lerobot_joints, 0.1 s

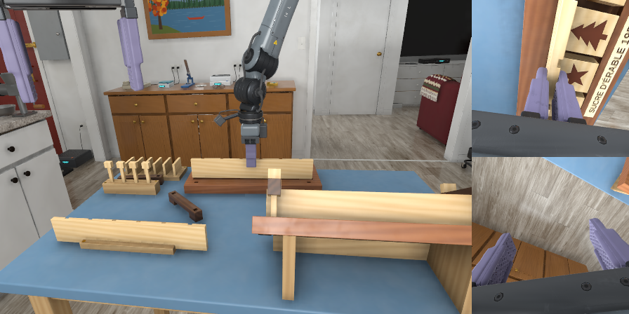R joints 124 -7 -122 117 -44 16 -149, 317 46 1227, 0 0 -100, 0 100 0, 94. L joints -17 84 -84 112 12 -26 142, -22 441 925, -1 -1 -100, -84 54 0, 11. Torso joints 765. Base. Camera 680 42 1263, -83 41 -37, 46 89 -5
{"right_j1.pos": 123.6, "right_j2.pos": -7.3, "right_j3.pos": -121.8, "right_j4.pos": 116.5, "right_j5.pos": -44.1, "right_j6.pos": 15.6, "right_j7.pos": -149.5, "right_grip.pos": 100, "left_j1.pos": -16.6, "left_j2.pos": 84.3, "left_j3.pos": -84.2, "left_j4.pos": 111.7, "left_j5.pos": 11.8, "left_j6.pos": -26.3, "left_j7.pos": 141.5, "left_grip.pos": 12, "t1.pos": 764.9, "forward.pos": 0.0, "left.pos": 0.0, "turn_left.pos": 0.0}

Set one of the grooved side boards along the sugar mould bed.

{"right_j1.pos": 123.6, "right_j2.pos": -7.3, "right_j3.pos": -121.8, "right_j4.pos": 116.5, "right_j5.pos": -44.1, "right_j6.pos": 15.6, "right_j7.pos": -149.5, "right_grip.pos": 100, "left_j1.pos": -16.5, "left_j2.pos": 83.9, "left_j3.pos": -84.1, "left_j4.pos": 111.0, "left_j5.pos": 11.5, "left_j6.pos": -26.1, "left_j7.pos": 141.6, "left_grip.pos": 0, "t1.pos": 764.9, "forward.pos": -0.1, "left.pos": 0.0, "turn_left.pos": 0.0}
